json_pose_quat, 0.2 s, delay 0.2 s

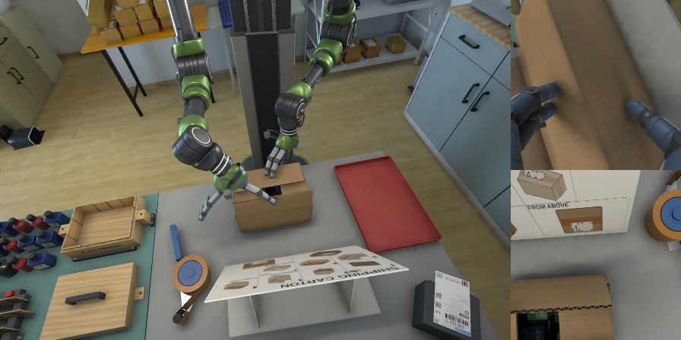R 593 -20 965, 39 10 -92, 25 -97 0, 126, tips 0 -103 127, 12 102 128, -12 102 129. L 380 68 875, 65 -31 -70, -63 29 -72, 72, tips 0 42 145, 12 -46 146, -12 -50 146. Base. Camera 925 136 1611, -59 -15 -79, -11 99 -11
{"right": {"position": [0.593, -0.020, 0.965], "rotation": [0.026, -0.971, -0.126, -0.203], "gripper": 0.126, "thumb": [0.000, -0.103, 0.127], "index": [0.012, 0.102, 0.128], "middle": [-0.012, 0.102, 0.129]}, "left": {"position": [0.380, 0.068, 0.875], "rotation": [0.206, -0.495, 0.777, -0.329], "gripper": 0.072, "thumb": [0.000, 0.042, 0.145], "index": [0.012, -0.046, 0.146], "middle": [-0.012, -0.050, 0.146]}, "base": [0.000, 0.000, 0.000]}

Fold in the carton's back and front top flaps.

{"right": {"position": [0.561, -0.028, 0.955], "rotation": [0.026, -0.970, -0.125, -0.205]}, "left": {"position": [0.379, 0.068, 0.872], "rotation": [0.204, -0.495, 0.780, -0.324], "gripper": 0.058, "index": [0.012, -0.041, 0.147], "middle": [-0.012, -0.046, 0.146]}}
